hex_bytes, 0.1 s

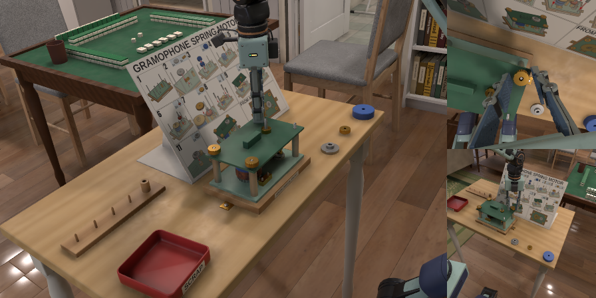R 35 488 943, 1 100 1, 9 -1 100, 37. Camera 611, -5 53 85, 100 10 0

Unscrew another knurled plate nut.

8008008007FC80BAE0BAA
